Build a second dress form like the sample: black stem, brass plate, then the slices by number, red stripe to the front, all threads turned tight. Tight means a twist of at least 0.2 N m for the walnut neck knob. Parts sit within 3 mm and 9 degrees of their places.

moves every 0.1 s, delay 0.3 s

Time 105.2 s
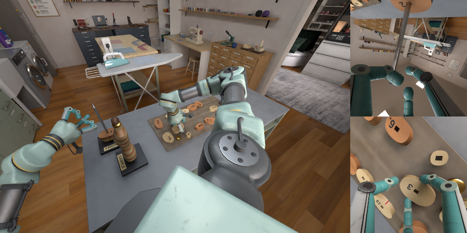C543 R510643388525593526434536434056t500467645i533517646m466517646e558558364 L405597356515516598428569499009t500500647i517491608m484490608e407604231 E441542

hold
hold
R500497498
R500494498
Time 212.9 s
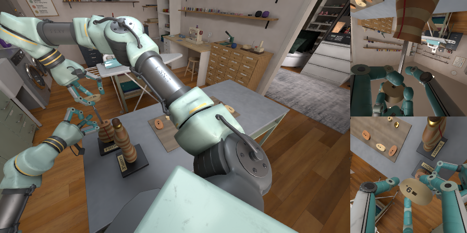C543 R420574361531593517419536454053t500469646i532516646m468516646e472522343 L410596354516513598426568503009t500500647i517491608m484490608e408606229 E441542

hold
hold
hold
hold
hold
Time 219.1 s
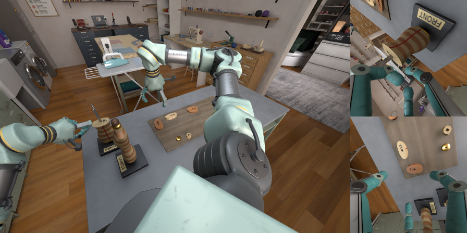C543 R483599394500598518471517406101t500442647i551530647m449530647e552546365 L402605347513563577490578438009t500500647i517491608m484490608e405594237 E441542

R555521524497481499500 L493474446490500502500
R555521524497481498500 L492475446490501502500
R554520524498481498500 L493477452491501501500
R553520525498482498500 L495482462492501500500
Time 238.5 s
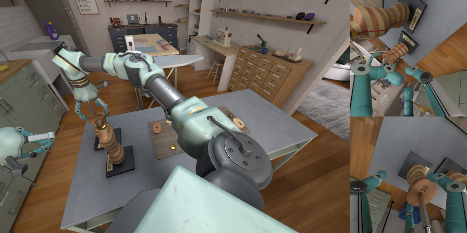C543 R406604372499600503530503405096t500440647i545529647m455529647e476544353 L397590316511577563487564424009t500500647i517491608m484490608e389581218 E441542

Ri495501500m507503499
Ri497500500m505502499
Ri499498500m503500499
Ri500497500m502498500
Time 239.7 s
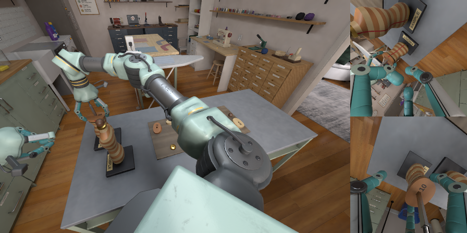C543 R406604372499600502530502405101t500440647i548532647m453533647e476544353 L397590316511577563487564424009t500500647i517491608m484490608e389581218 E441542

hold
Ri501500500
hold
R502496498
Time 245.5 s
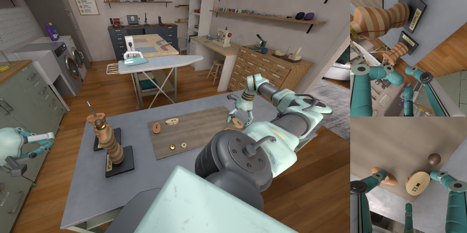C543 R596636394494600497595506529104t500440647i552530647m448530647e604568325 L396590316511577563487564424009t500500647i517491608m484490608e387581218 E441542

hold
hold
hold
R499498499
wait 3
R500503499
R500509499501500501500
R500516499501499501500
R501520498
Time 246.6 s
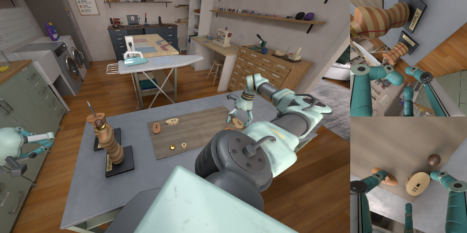C543 R596636394494600497595506529104t500440647i552530647m448530647e603568325 L396590316511577563487564424009t500500647i517491608m484490608e387581218 E441542

R501517498
R501512498t500504500i497498500m503498500
R500505499t500511500i491495500m509495500
R500502499t500504500i495497500m504498500
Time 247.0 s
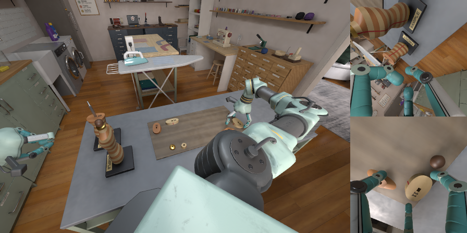C543 R596643394493600498595507530104t500440647i552530647m448530647e603571325 L396590316511577563487564424009t500500647i517491608m484490608e387581218 E441542

R500500499i498499500
Rt500499500i501500500m499501500
hold
Rt500503500
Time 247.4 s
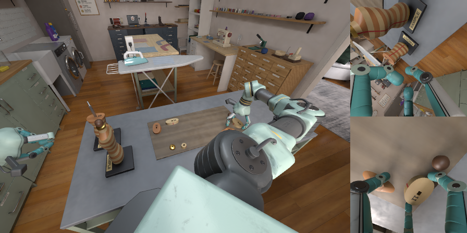C543 R596644394493600498595507530094t500446647i547527647m452528647e602572326 L396590316511577563487564424009t500500647i517491608m484490608e387581218 E441542

Rt500504500
hold
Rt500500499i497499500m502499500
Rt500502500i493496500m507496500
Rt500502500i492496500
Rt500505500i492496500m509495500
hold
R500498498
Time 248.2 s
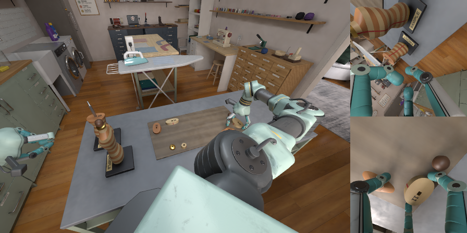C543 R596644394493600498595507530091t500449646i547526647m452527647e602572326 L396590316511577563487564424009t500500647i517491608m484490608e387581218 E441542

R500497498t500498500i497501500m505499500e499504501
R500494498t500497500i496501500m506500500
R498488498
R496481498500499500500i494501499m507500499
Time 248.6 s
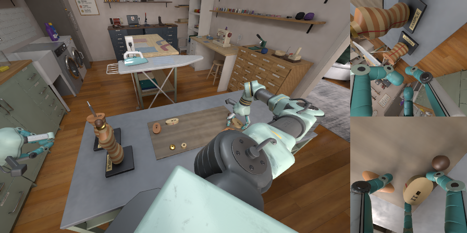C543 R596644394493600498595507530086t500453647i546524647m453525647e602572326 L396590316511577563487564424009t500500647i517491608m484490608e387581218 E441542

R486475495500496500500m508499499
R475471493500493500500i493500499m508499499
R460471490500489500500i492499500m509499500e502488500
R450472488500486500500i491499500e500490502
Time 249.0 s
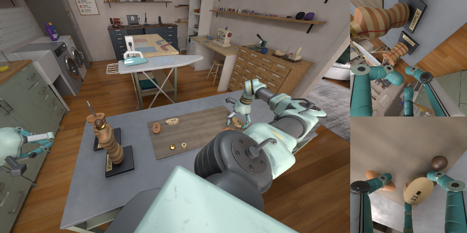C543 R595640394493600498595507531088t500451647i547526647m453525647e603570325 L396590316511577563487564424009t500500647i517491608m484490608e387581218 E441542

R442474486500484501500i490498500m509499500e497492507
R439475486500483501500i489498500m510499499e494492511
R437476485500483501500i489498500e491491516
R437475486500483500500i488498500m511498499e487491521
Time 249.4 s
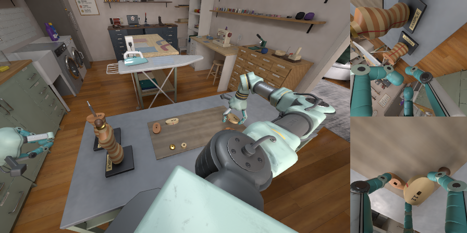C543 R584632392494600497591507541088t500450647i547526646m454526646e604567324 L396590316511577563487564424009t500500647i517491608m484490608e387581218 E441542

R437475485500483500500m512498499e485491523
R437475486500483500500i487497499e481492527
R438475486499483500500i486497499m513498499e477492530
R439476486499483500500
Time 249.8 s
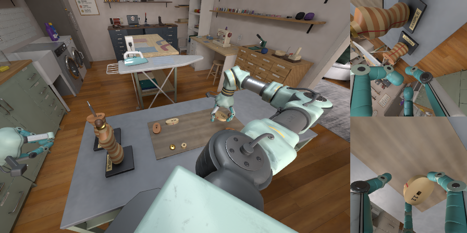C543 R559623386494600496579507561088t500450647i547526647m454526646e601563330 L396590316511577563487564424009t500500647i517491608m484490608e387581218 E441542

R438475486500483501500i485497499m514498499
R438475486500483501500i484497499m515498499
R438475486500483501500m515497499
R439475487500482500500i483497499m516497499
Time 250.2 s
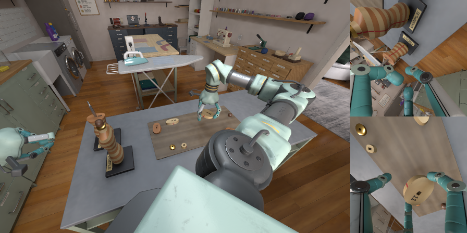C543 R540616383496600495567507574088t500450647i546526647m454526646e595561338 L396591316511577563487564424009t500500647i517491608m484490608e388581218 E441542

R439476486500482500500
R439476487500483500500i482496498m517497499
R439475487500483501500m518497499
R439475487500483501500i481496498
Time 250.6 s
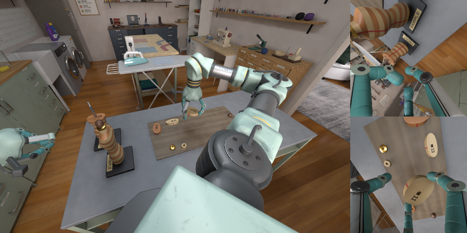C543 R516607378497600494547507588087t500450647i546526647m454525646e579556352 L396591316511577563487564424009t500500647i517491608m484490608e388581218 E441542

R439475487500483500500m519497499
R439475487500483500500
R439475488500483500500i480496498m520496498
R439475488500483501500m521496498
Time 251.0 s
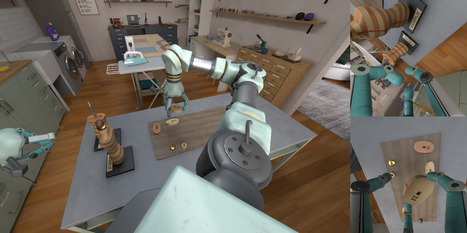C543 R497601374498600494530507595087t500450647i546525647m454526647e566554360 L397591316511577563487564424009t500500647i517491608m484490608e388581218 E441542

R439475488500483501500i479496497
R440475488500482500500m522496497
R440475489501482500500i478496497
R440475489501483500500m523496497
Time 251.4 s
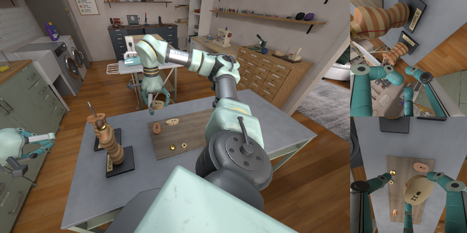C543 R476592371499600493510507599087t500450647i546525647m454526647e545549367 L397591316511577563487564424009t500500647i517491608m484490608e388581218 E441542

R440476489501484501500
R440477489500485501500i477496497m524496497
R441480489500487501500m524495496
R442484489500490500500i476496497m525495496
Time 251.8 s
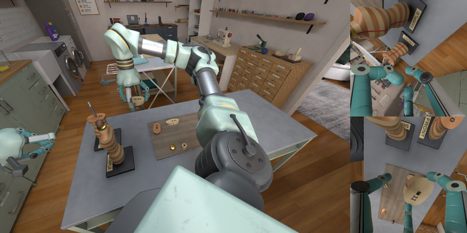C543 R452583367501600493487507599087t500450647i545525647m454525647e517540368 L397591316511577563487564424009t500500647i517491608m484490608e388581218 E441542

R443489489501494500500
R444492490i475496496m526495496
R449494490501499501500
R456495491i474496496
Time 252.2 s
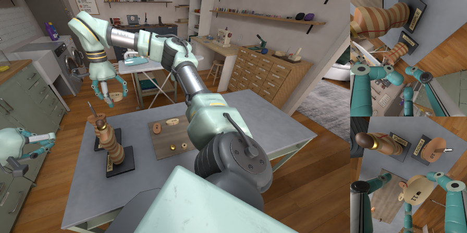C543 R431577364502600493472508596087t500450647i546525647m454525647e496534361 L397591316511577563487564424009t500500647i517491608m484490608e388581218 E441542

R468496493m527495495
R479497495
R490498497i473496496m528495495
Ri473496495
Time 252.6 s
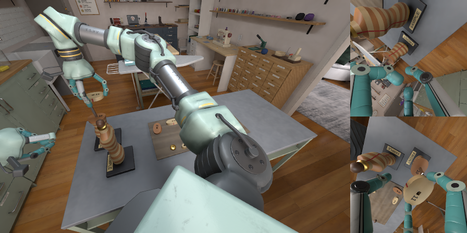C543 R415576361502600493470507595087t500450647i545525647m454525647e483531355 L397591316511577563487564424009t500500647i517491608m484490608e389581218 E441542

Ri472496495
Rm529495494
Ri471495495
Rm530495494
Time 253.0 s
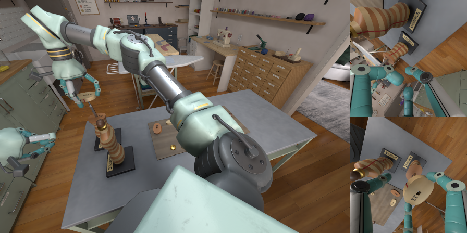C543 R409575361502600493470507595086t500450647i546525647m455525647e477531351 L397591316511577563487564424009t500500647i517491608m484490608e389581218 E441542

Ri470495495
Ri470495494m530495494
Rm531495494
Ri469495494
hold
Ri468495494m532495493
hold
Ri467495493
Rm533495493
hold
R502499497i466495493
Rm534495493
Ri465495492
Rm535495492
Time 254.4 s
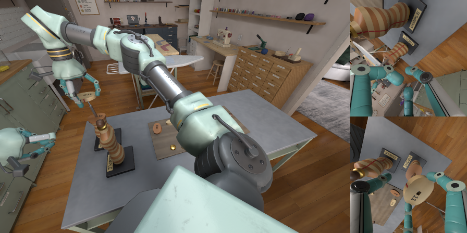C543 R409575361502600493470507595086t500450647i546525647m455525646e477531351 L397591316511577563487564424009t500500647i517491608m484490608e389581218 E441542

hold
R501498498i464494492
R501499498m536495492
R502502496501500500500
R502506495502500501500i463494491
R503510495m537495491
R503513496502499501500i462494491
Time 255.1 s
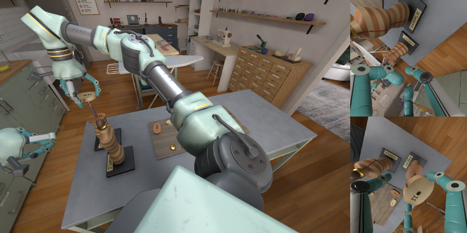C543 R410575360502600493470507595086t500450647i545525647m455525646e477531351 L397591316511577563487564424009t500500647i517491608m484490608e389581218 E441542

R502517497
R501520498i462494490m538495491
R501522499i461494490
R501525498
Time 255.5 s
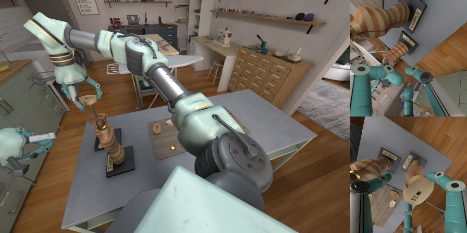C543 R410579359501600496470504595086t500450647i545525647m455525646e479533353 L397591316511577563487564424009t500500647i517491608m484490608e389581218 E441542

R501525498m539494490
R501526498i460494490
R501526499
R501525499i460494489m540494490
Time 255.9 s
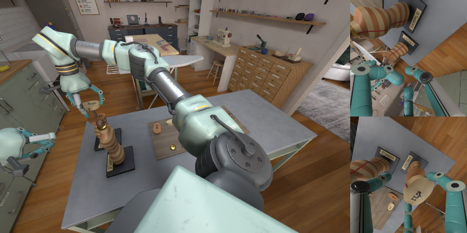C543 R410588360501600496469504595086t500450647i545525646m455525646e480538354 L397591316511577563487564424009t500500647i517491608m484490608e389581218 E441542

R501523498i459494489
R501518498
R501513498m541494489
R501506499i458494489
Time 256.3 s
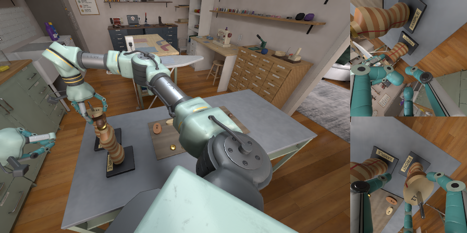C543 R410597360501600496470504595086t500450647i545525646m455525646e480544356 L397591316511577563487564424009t500500647i517491608m484490608e389581218 E441542

hold
Rm542494489
R501499498
Ri457494488
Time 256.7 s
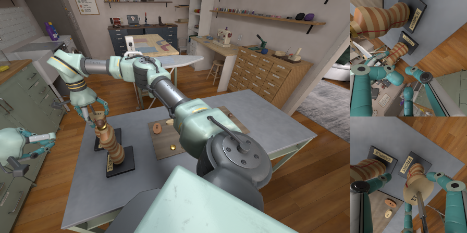C543 R410602360501600496469504595086t500450647i545525646m455525646e481548357 L397591316511577563487564424009t500500647i517491608m484490608e389581218 E441542

Rm543494488
Rt500491500i464498493m536499493
Rt500488500i467501495m533502495
Ri468502495m531502495
Ri470502496m530502496
Ri471502496m529502496
Ri472502496m527502496
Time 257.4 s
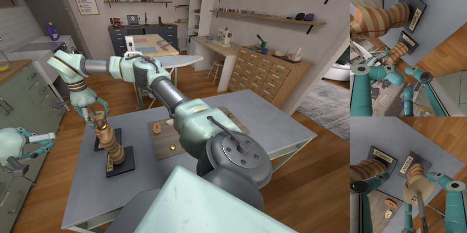C543 R410602359501600496469504595092t500443647i545526647m455526647e481548357 L397591316511577563487564424009t500500647i517491608m484490608e389581218 E441542

Ri474502497m526502497
Ri476502497m524503497
Ri477503497m523503497
Ri479503498m522503498
Ri480503498m520504498
Ri482503498m519504498
Ri483504499m518504499
Ri485504499m516504499
Ri487504499m515504499
Ri488504499m514504499
Ri490504499m512503499
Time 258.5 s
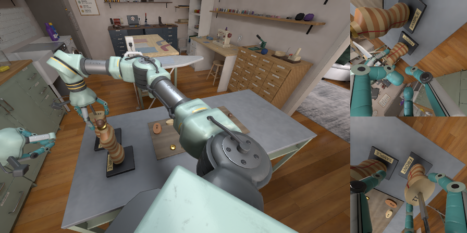C542 R410602359501600496469505595098t500439647i545530647m454530647e480548357 L397591316511577563487564424009t500500647i517491608m484490608e388581219 E441542

Ri490503499m512503499
Ri491503499m509500499
R501498497500500500500i494501500m506498500
R501497497i497498500m503497500
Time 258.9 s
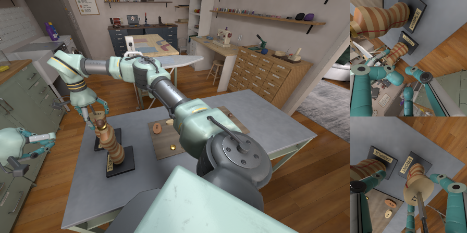C543 R410602360501600496470504595101t500439647i545535647m455535647e480548356 L397591316511577563487564424009t500500647i517491608m484490608e389581218 E441542

Ri499496500m502497500
Ri500495501m500497500
Ri501495501m499496500
Ri502495501m498496500
Ri503496500m497497500
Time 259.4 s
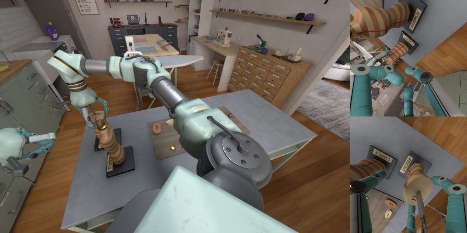C543 R410602360501600496470504595101t500439647i543538646m456535647e481548356 L397591316511577563487564424009t500500647i517491608m484490608e389581218 E441542

R501499498i503496500m498500500
Ri504497500m496499500
Ri505497500m495500500
Ri504499500m495499500
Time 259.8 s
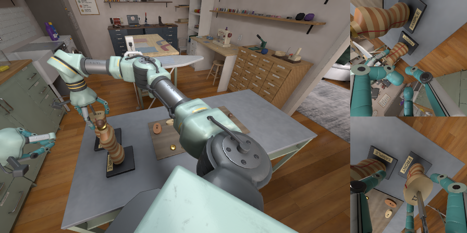C543 R410602360501600496470504595101t500439647i547534647m453532647e481548356 L397591316511577563487564424009t500500647i517491608m484490608e389581218 E441542

hold
hold
hold
hold
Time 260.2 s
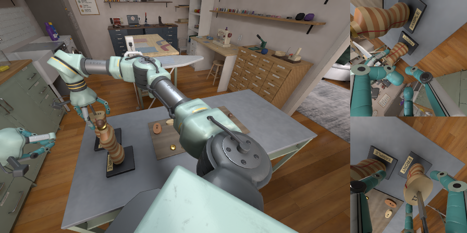C543 R410602360501600496470504595105t500439647i552530647m448531647e481548356 L397591316511577563487564424009t500500647i517491608m484490608e389581218 E441542

R501496498
R501492498
R501484498
R501474498e493488494
R501464498e493484493
R501456498e492478491
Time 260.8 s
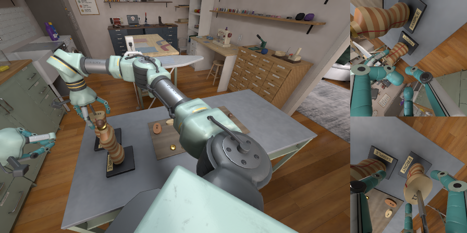C543 R410601359501600496470504595106t500439647i553530647m447530647e481547356 L397591316511577563487564424009t500500647i517491608m484490608e389581218 E441542

R502453498500501500500
R504455499500503500500
R508464500500506500500t500498500i502501500m498501500
R512474502500511500500
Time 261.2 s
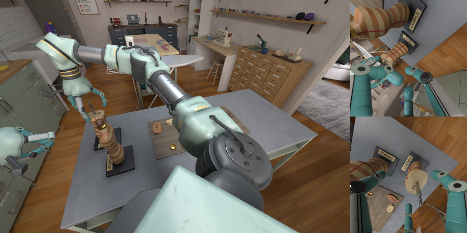C543 R410586360501600496470504595106t500439647i553530647m447530647e480538355 L397590316511577563487564424009t500500647i517491608m484490608e389581218 E441542

R518485503500516500500
R523495505500521500500
R526502507500524500500
R528507508499525499500
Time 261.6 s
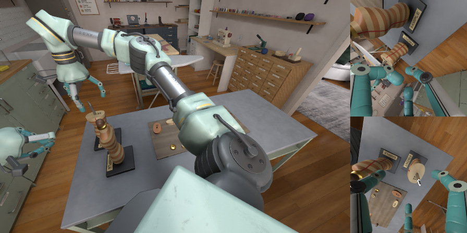C543 R414576361500600496481504598110t500437647i554531647m446531647e483532355 L397590316511577563487564424009t500500647i517491608m484490608e389581218 E441542

R528513508499526499500
R529521508499526500500
R529528509500527500500
R530535510500527500500
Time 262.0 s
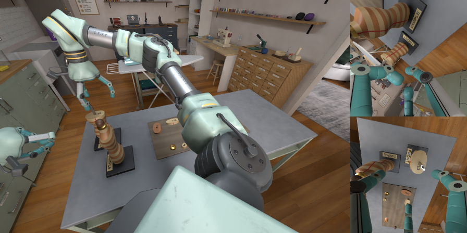C543 R422578363499600495510505599110t500437647i554531647m445531647e492535360 L397590316511577563487564424009t500500647i517491608m484490608e388581218 E441542

R530538511500528500500
R531541511500528500500e530535511
R531541511499528500500e530536510
R532541512499528500500
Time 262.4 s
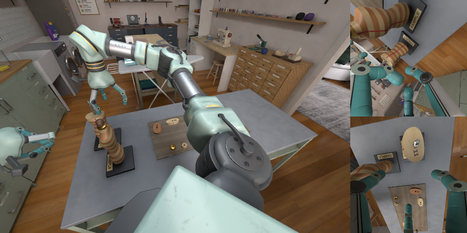C543 R431588367498600495538505592110t500437647i554531647m445531647e501542365 L397590316511577563487564424009t500500647i517491608m484490608e388581218 E441542

R531539513500528500500
R532541514500528500500
R533542513500527500500
R533540514500527500500
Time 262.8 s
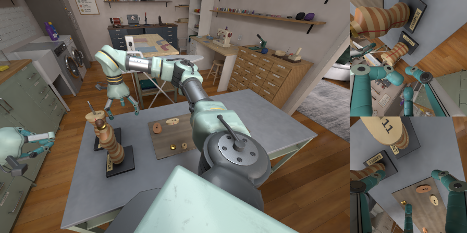C543 R442603371496600496567506574110t500437647i554531647m445531647e512555368 L397590316511577563487564424009t500500647i517491608m484490608e388581218 E441542

R534540514500527500500
R534540515500528501500
R533538514500527501500
R530535513500524501500
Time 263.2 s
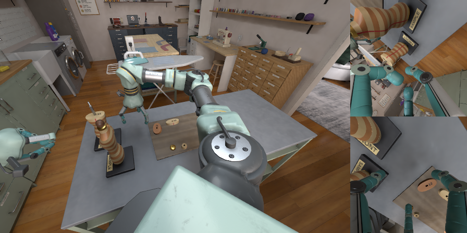C543 R453619377495600497587506548110t500437647i554531647m445531647e525564369 L397591316511577563487564424009t500500647i517491608m484490608e388581218 E441542

R525527510500519500500
R518520507500514500500
R511510504501509500500
R505504501
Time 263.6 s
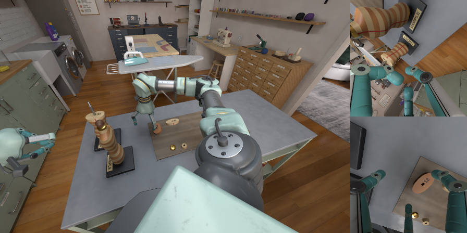C543 R465633382493600498598507516110t500437647i554531647m445531647e538571367 L397591316511577563487564424009t500500647i517491608m484490608e388581218 E441542

R502500499
hold
hold
hold
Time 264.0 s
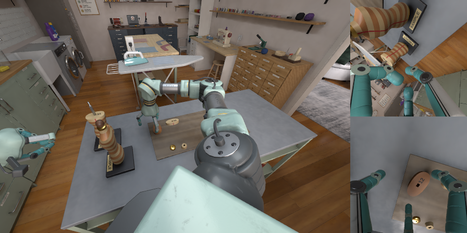C543 R468637384493600500599507508110t500437647i554531647m445531647e540571367 L397591316511577563487564424009t500500647i517491608m484490608e388581218 E441542

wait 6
R500498499
hold
hold
R500503498
R500508498
R500516498499499500500
R500519498
R500518498
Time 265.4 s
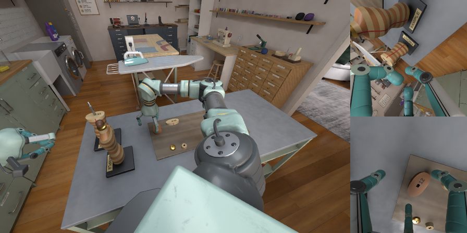C543 R467637384493600500599507508110t500437647i554531647m445531647e540572367 L397591316511577563487564424009t500500647i517491608m484490608e388581218 E441542

R500512498t500506500i498499500m503498500
R500506498t500507500i491495500m509495500
hold
Rt500502500i497498500m504498500
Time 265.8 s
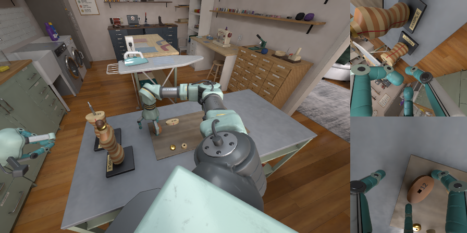C543 R467644384494600498599507509110t500437647i554531647m445531647e539574367 L397591316511577563487564424009t500500647i517491608m484490608e388581218 E441542

R501499499i502502500m499501500
Rt500501500
Rt500502500
Rt500504500
Rt500501500i498499500m503499500
